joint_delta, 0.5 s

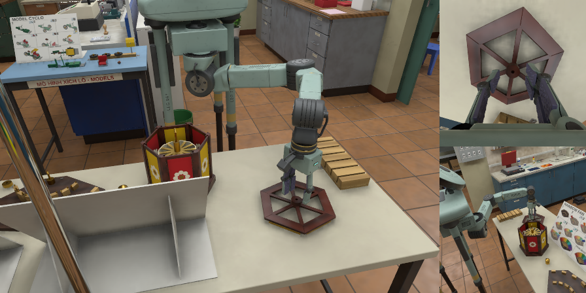R joints -63 97 85 92 83 95 36, 748 160 58, 0 0 -100, -91 -42 0, 50. Torso joints 601. Base. Camera 1348 -186 644, -82 18 -54, 23 97 -3

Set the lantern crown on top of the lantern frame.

R497485516508515484499500
